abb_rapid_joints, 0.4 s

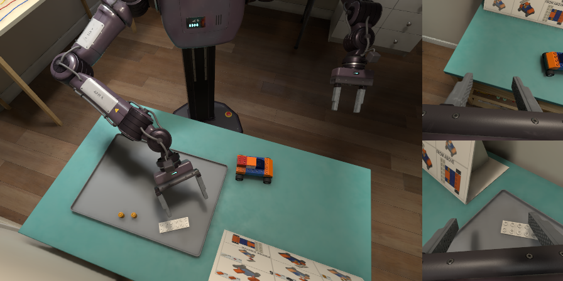R joints 56 49 -68 95 -29 -33 -93, 670 -161 101, 76 22 -62, 27 -96 0, 108. L joints 105 107 -105 122 -42 0 -95, 493 394 201, 73 -24 -64, -31 -95 1, 60. Torso joints 680. Base. Camera 883 -130 807, -50 10 -86, 20 98 0
T_ROB_R: MoveAbsJ [56.2,48.8,-68.3,95.1,-28.9,-33.0,-92.9], vmax, fine, tool0;
T_ROB_R: g_MoveTo 107.7;
T_ROB_L: MoveAbsJ [104.9,107.2,-104.9,121.9,-41.5,-0.3,-94.7], vmax, fine, tool0;
T_ROB_L: g_MoveTo 59.5;
Set_torso [680.1];
Set_base [0.0,0.0,0.0];

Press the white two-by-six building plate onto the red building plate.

T_ROB_R: MoveAbsJ [54.2,46.4,-69.4,87.8,-21.3,-40.1,-90.9], vmax, fine, tool0;
Set_base [0.1,0.0,0.0];
